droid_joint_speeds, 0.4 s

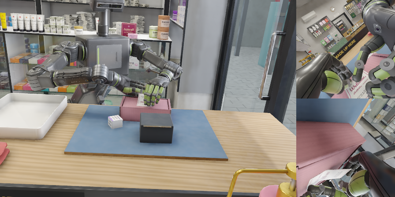R joints 72 46 -66 95 124 -55 -162, 533 -52 970, 62 77 -16, -72 46 -52, 18, tips 15 31 124, 21 64 124, 4 64 125, -12 63 121, -28 63 110. L joints 71 17 -59 75 85 -42 -20, 608 -80 955, 22 -46 -86, -40 76 -52, 2, tips 16 -40 124, 21 -57 126, 4 -58 125, -13 -58 121, -27 -60 109. Torso joints 322. Base. Camera 1417 -690 1357, -75 56 -35, 58 81 6

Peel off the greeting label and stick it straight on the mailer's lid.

[0.00, -0.01, 0.00, -0.01, 0.00, 0.00, 0.00, 0.80, 0.000, 0.000, 0.000, 0.001, -0.013, 0.003, 0.000, 0.000, 0.000, 0.000, 0.000, 0.000, 0.000, 0.004, 0.000, 0.00, -0.01, 0.00, -0.02, 0.01, 0.00, -0.02, 0.73, -0.001, 0.007, 0.000, 0.000, 0.000, 0.000, 0.000, 0.000, 0.000, 0.000, 0.000, 0.000, 0.000, 0.000, 0.000, 0.000, 0.000, 0.000, 0.000]
